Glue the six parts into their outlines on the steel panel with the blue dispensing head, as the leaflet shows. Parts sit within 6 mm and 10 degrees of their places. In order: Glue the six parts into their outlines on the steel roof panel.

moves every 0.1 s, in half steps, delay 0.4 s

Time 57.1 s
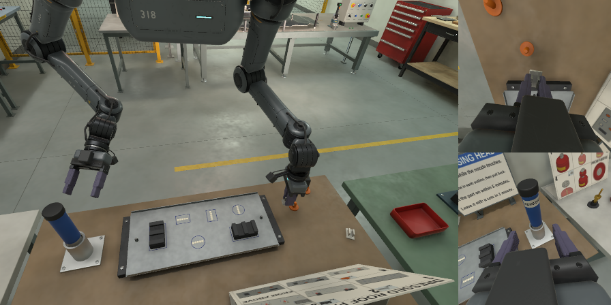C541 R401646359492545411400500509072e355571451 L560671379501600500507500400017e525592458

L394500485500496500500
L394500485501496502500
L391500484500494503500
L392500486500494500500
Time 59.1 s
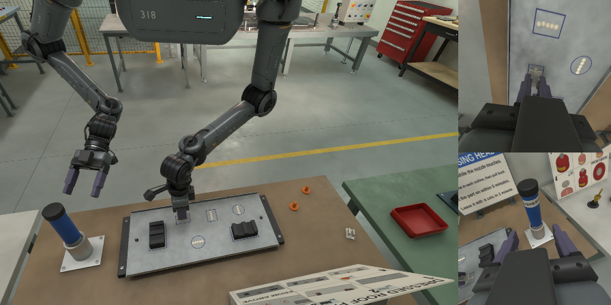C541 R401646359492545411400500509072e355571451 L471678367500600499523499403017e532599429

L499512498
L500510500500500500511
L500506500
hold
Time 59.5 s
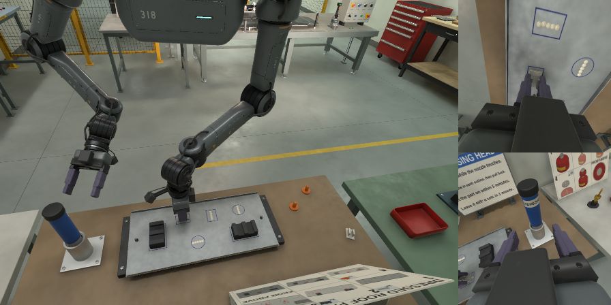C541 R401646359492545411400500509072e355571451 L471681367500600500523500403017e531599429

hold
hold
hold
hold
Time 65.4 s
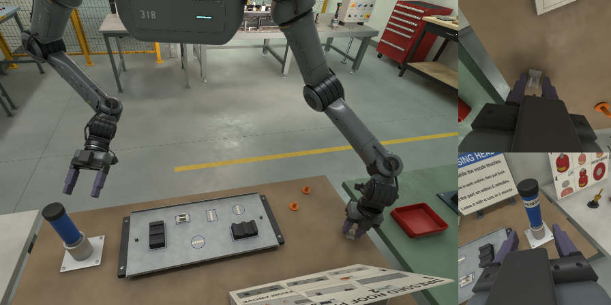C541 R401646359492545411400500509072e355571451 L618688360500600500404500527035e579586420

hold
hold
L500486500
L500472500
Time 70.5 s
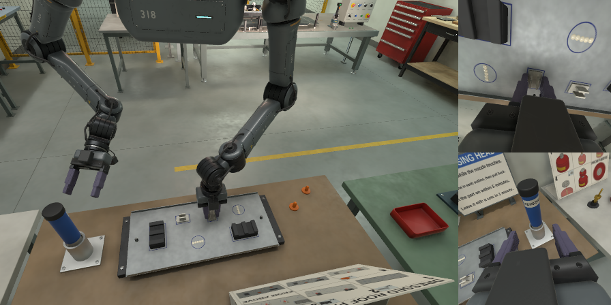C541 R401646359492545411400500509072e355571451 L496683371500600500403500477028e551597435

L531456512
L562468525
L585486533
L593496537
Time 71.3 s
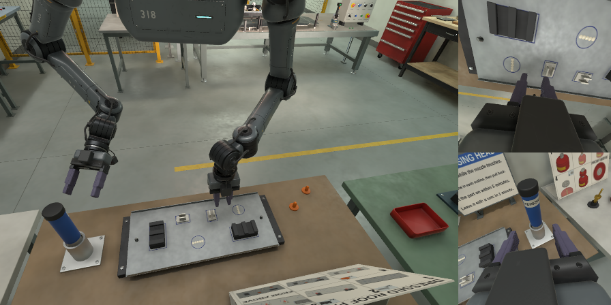C541 R401646359492545411400500509072e355571451 L508670376500600500403500477031e553593450

L597500537
L595500538
L595500538
L597500537e500490517
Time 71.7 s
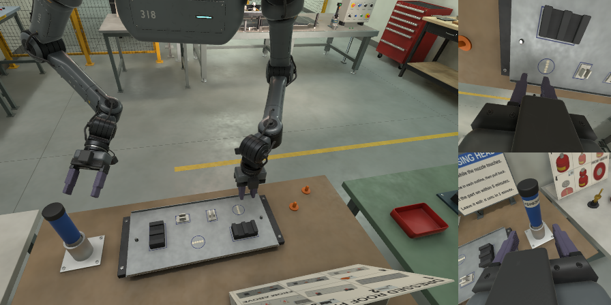C541 R401646359492545411400500509072e355571451 L529670384500600500403500477031e553587465

L597500537
L598502538
L595506538
L594512536
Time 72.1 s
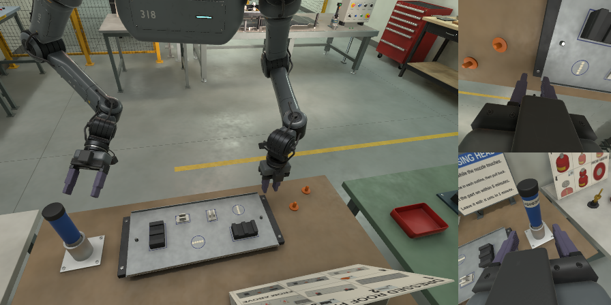C541 R401646359492545411400500509072e355571451 L550670393500600500403500477031e548584472

L590518534
L581522531
L559518522
L536514513
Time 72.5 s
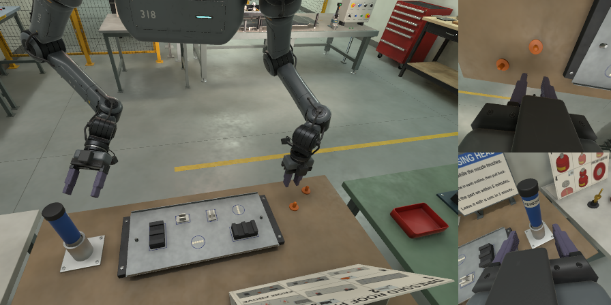C541 R401646359492545411400500509072e355571451 L571671401500600500403500477031e553581474

L516508506
hold
hold
L497514500
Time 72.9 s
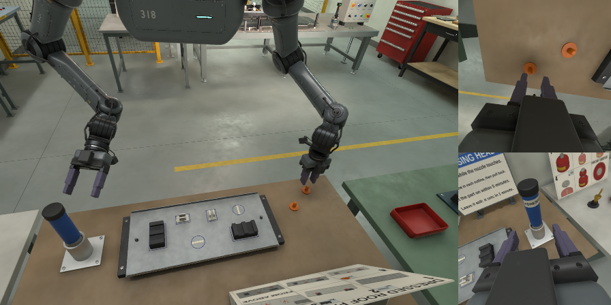C541 R401646359492545411400500509072e355571451 L589675408500600500403500477031e560579474

L496532501
L497548500
L499552498500500500469
L502536499
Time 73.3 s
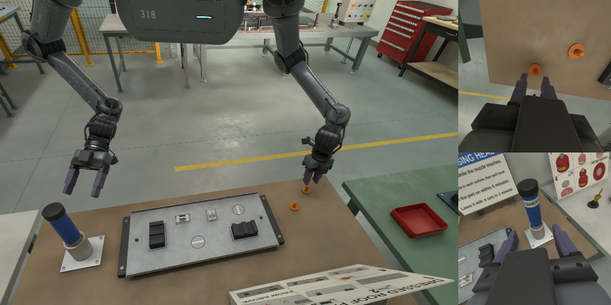C541 R401646359492545411400500509072e355571451 L591676408500600500403500477031e561579474

L500516500
L500506500
hold
hold
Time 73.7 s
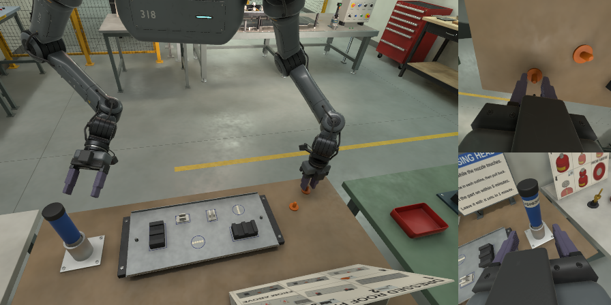C541 R401646359492545411400500509072e355571451 L590685408500600500403500477031e562581471

hold
hold
L500488500
L500472500
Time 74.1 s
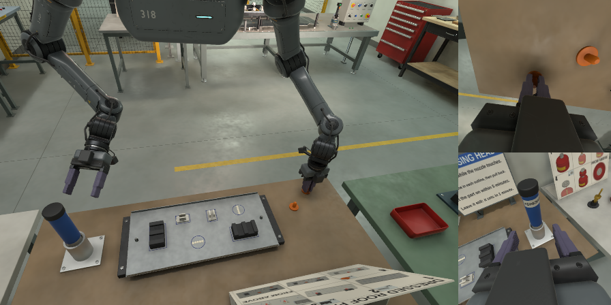C541 R401646359492545411400500509072e355571451 L590687408500600500403500477012e562581470

L500456500
L496446498
L476442490500500500500
L450446482
L425468470
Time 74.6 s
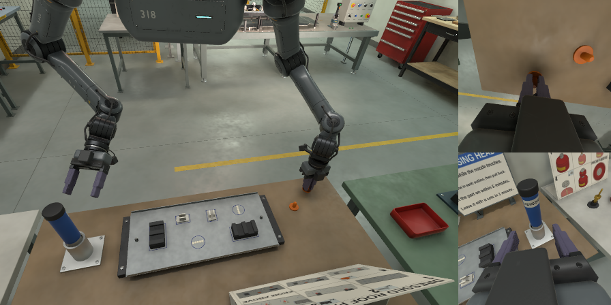C541 R401646359492545411400500509072e355571451 L590683408500600500403500477012e562580471

L408490460
L400500456
L398500457
L399500459
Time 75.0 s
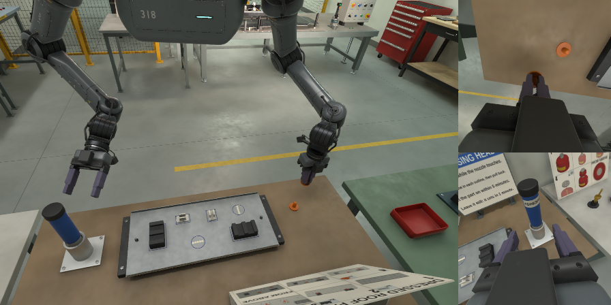C541 R401646359492545411400500509072e355571451 L583671405501600500403500477012e558579475

L401500457
L401500457498500501500
L401500457
L401500460
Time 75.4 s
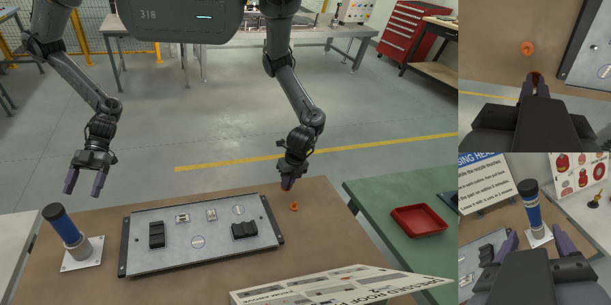C541 R401646359492545411400500509072e355571451 L558671395500600500403500477012e549584472

L402500459
L409512462
L422522467
L453528479
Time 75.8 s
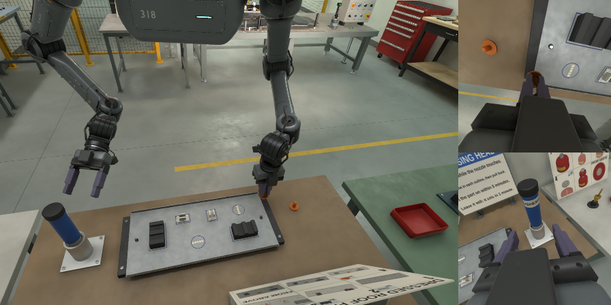C541 R401646359492545411400500509072e355571451 L536671385500600500403500477012e551586467

L483530493
L498520501
L500506500
hold
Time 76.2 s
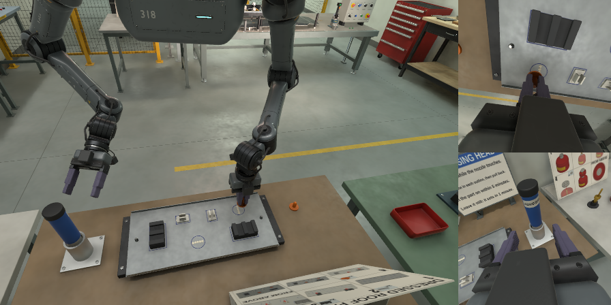C541 R401646359491545411400500509072e355571451 L520675378500600500403500477012e555591456

hold
L500508500
L498516501
L500516500
L500514500e509502489
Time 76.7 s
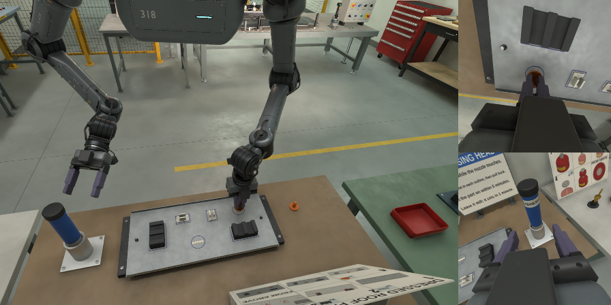C541 R401646359492545411400500509072e355571451 L520678378500600500403500477012e556591455

L500512500
L502508499500500500511
L499506498
hold
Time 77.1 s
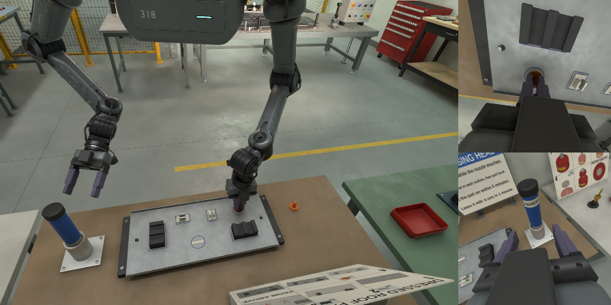C541 R401646359492545411400500509072e355571451 L520681378500600500403500477012e557592453

hold
hold
hold
hold
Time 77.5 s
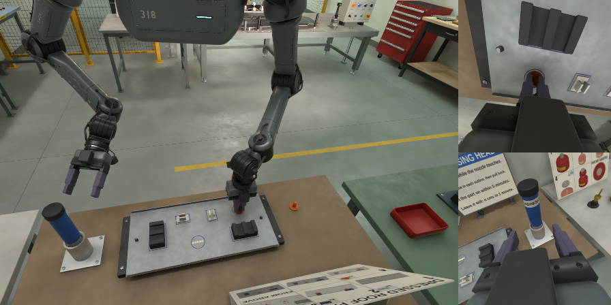C541 R401646359492545411400500509072e355571451 L520682378500600500403500477012e557592452

hold
hold
hold
L500486500
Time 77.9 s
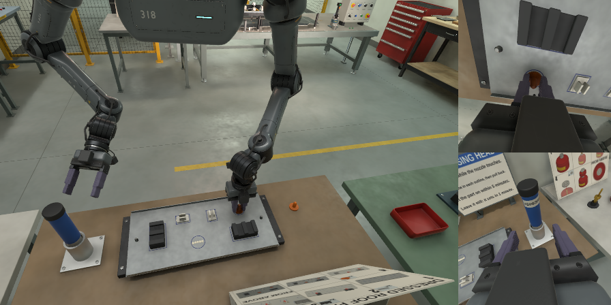C541 R401646359492545411400500509072e355571451 L520683378500600500403500477023e557592452

L500472500
L501458502
L504448502500500500508
L531454505
L561470510
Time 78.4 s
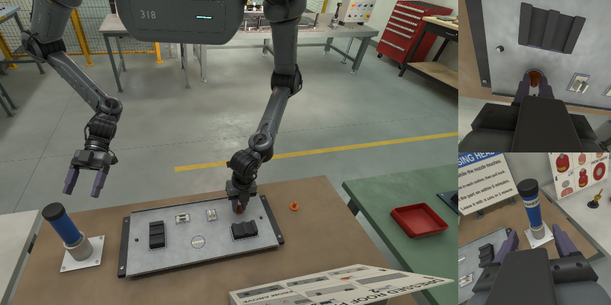C541 R401646359492545411400500509072e355571451 L520679378500600500403500476023e556591453

L586486515
L598496517
L600500517
L600502517e470504502
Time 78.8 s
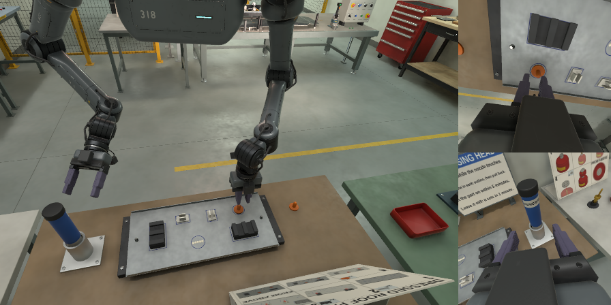C541 R401646359492545411400500509072e355571451 L527670379500600500403500476023e550590461

L600508517
L600514517
L593520517
L584524514
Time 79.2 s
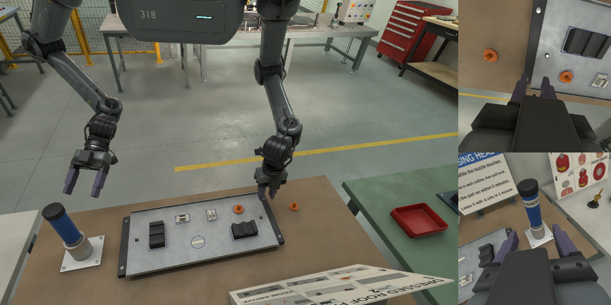C541 R401646359492545411400500509072e355571451 L548670383499600500403499476031e541589465

L560520509
L536512506
L517506503
hold
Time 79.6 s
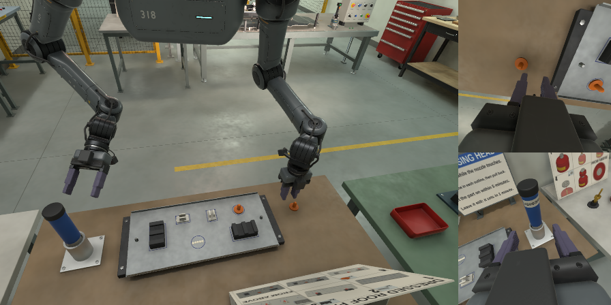C541 R401646359492545411400500509072e355571451 L566673387499600500403499476031e542591462

hold
hold
L499508498
L499516498
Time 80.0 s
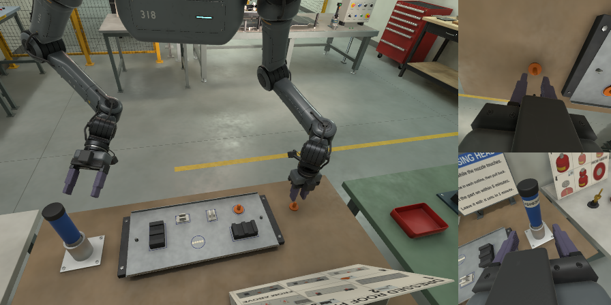C541 R401646359492545411400500509072e355571451 L574676388500600500403500476031e546591461

L499530498
L499540498
L500540500
L500534500500500500469
L500522500
